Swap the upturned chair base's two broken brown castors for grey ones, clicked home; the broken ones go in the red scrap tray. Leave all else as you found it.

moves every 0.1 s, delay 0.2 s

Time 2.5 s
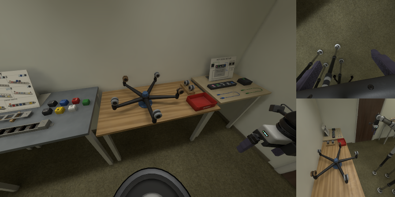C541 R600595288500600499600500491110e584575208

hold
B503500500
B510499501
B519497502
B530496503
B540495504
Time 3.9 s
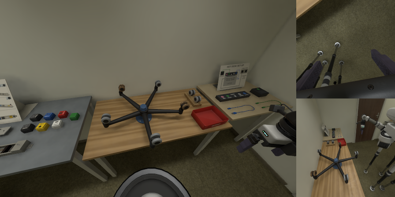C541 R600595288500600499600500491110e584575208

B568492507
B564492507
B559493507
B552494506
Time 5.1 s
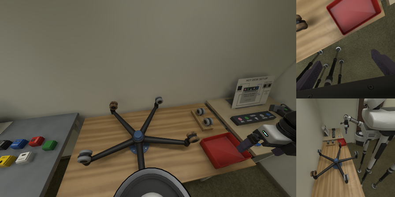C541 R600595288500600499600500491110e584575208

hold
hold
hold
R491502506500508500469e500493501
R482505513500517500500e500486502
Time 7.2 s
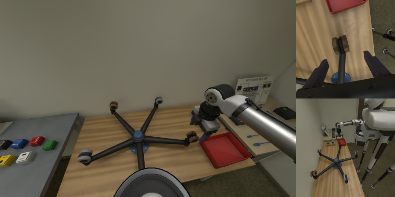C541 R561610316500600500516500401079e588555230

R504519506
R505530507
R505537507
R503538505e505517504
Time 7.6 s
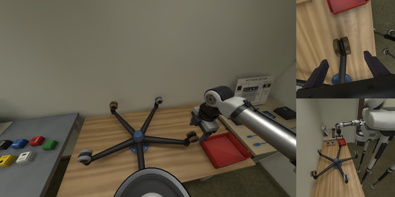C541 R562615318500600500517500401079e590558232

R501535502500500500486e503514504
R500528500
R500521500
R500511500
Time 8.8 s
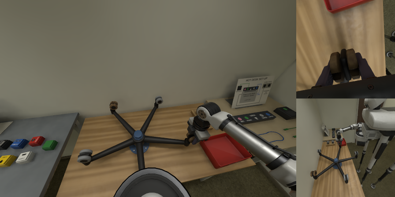C541 R563634319500600500517500401044e591566234

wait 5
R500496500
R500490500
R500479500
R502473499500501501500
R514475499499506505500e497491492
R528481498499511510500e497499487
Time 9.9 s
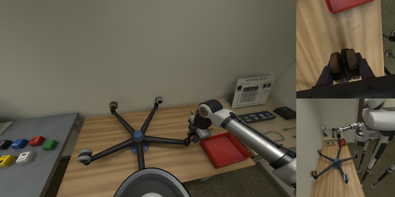C541 R563627319500600500516500401044e591564233

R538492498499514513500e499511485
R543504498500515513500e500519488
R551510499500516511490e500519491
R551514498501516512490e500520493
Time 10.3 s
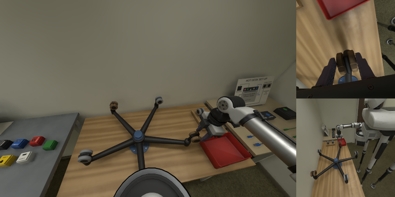C541 R576624318482598500499500400034e591568228

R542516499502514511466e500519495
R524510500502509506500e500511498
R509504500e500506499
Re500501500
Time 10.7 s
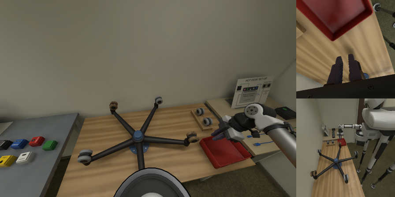C541 R593629318468594507480500402000e590574226

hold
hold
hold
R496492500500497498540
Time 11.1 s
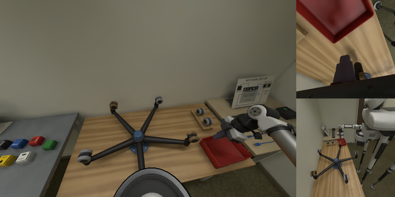C541 R593629318469595507479501402000e590575226

R490483500499494495540
R479475500498491492540
R469473500498489490540
R463474501499488489540e497471504
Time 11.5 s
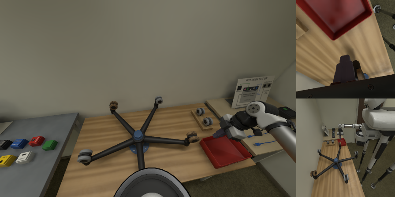C541 R589623318474597504487500401000e590570226

R460476501499487489540
R458480502500487489540
R459486502500488489538
R469499501500490491500
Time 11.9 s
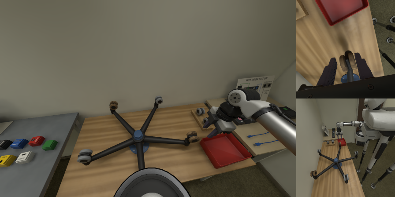C541 R572612319490600500505500400055e589559229

R480510501500492494500
R491510501501496497500
hold
hold
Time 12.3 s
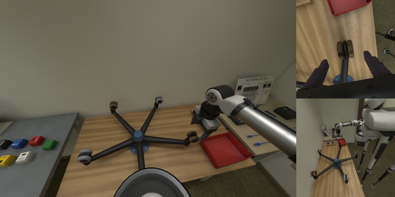C541 R563614319500600500516500401079e589556233

hold
R501513499500503501500e500502500
R501526499499505501500
R500536499500505501500
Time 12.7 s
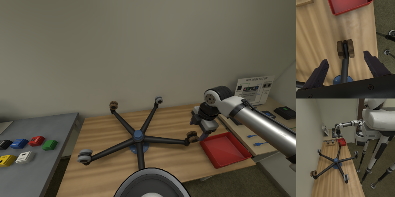C541 R563615319500600500515500401079e589556232

R500539500500503500486
R500533500
R500524500500501500500
R500513500
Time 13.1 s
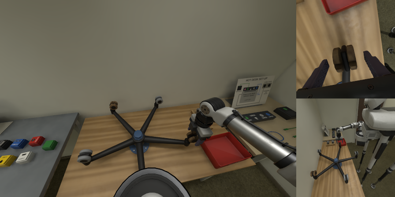C541 R563630319499600499510499400078e591563233

hold
hold
R500499500500500500460
R500499500500500500460
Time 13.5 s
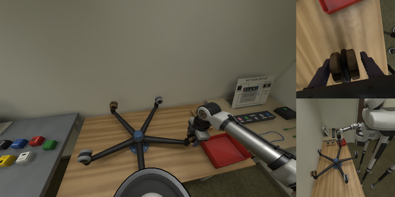C541 R563634319499600500509500400065e591565233

R500500500500500500460
R500500500500500500490
R500500500500500500490
R500500500500500500490
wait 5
R500499500
R500497500
R500495500
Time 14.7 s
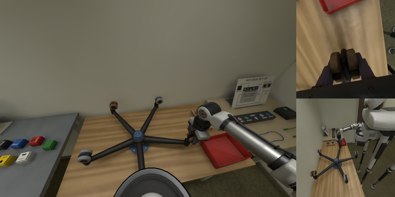C541 R563634319499600499509499400044e591565234

R500495500e499494500
R500495500
R500494500
R500492500
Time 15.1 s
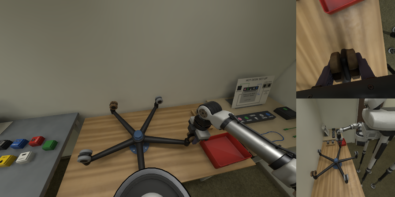C541 R563632319499600500509500400044e591564233

R500490500
R500488500
R500487500
R500491500
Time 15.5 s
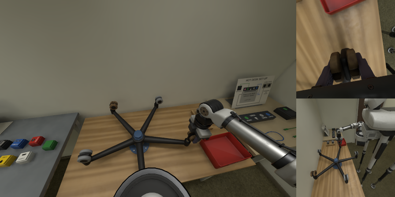C541 R563629319499600500509500400044e590562233

hold
hold
hold
R500494500
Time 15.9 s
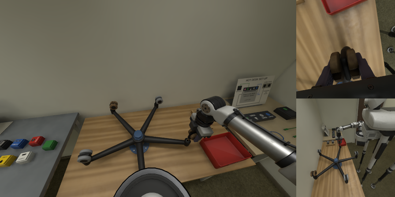C541 R563626319499600500509500400044e590561233

R502487500500501501500
R514485499500505505500
R527490499500509509500e498505487
R537501499500512512500e499513485
R541512499500513513500e501522488
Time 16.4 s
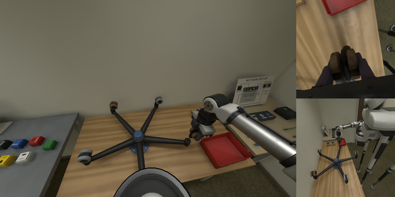C541 R567621319495600500505500400044e590561230

R542519498501513513500e501525489
R541521499502513513500
R540522500503513512500
R540522500503513512500
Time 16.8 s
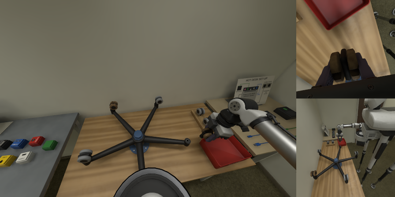C541 R583627318476597503486500401044e590571226

R541522500503513512500
R540519500504513512500e500521502
R534514500504511510500
R526509500503508507500
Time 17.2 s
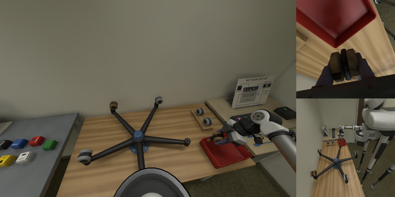C541 R600636318460591513468499405044e590582226

R514504501502504503500
R505501501501502501500
hold
hold
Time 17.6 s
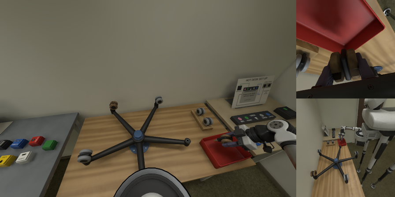C541 R609639318454586521459500409044e590586227

R501513497499500499500
R502527495
R501538496
R501541498e498518502
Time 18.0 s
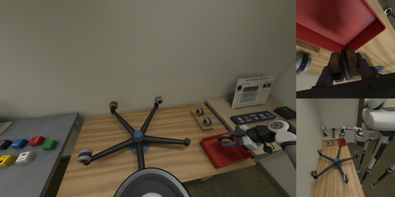C541 R609643317454587520459499409044e590588227

R500536500
R501526500500500499514
R500513500
R500504500
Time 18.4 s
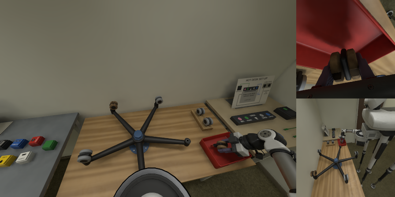C541 R609658316454587520459499409044e589595228

R500500500
hold
hold
hold
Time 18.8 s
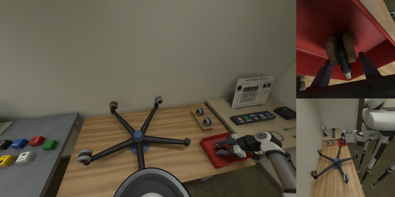C541 R609660316455587520459500409058e589596228

hold
hold
hold
hold
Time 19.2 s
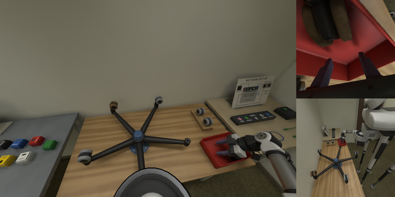C541 R609660316455587520459500409058e589596228

hold
hold
hold
hold
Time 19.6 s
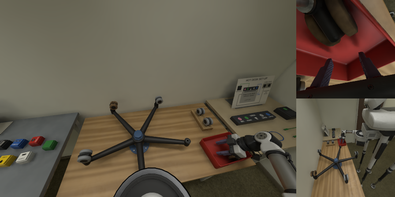C541 R609660316455587520459500409058e589596228

R500498500500500500521
R500486500
R500473502500502499500
R502461512497511495500e503475497
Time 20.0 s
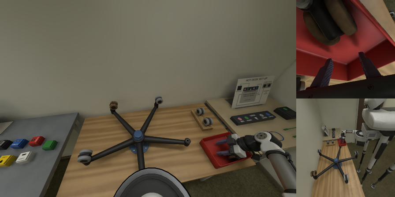C541 R609660316455587520459500409058e589595228

R504458524494522491500e505464502
R505465539492529489500e507462515
R505478550490531489500e508466533
R505487557489531490500e508468552
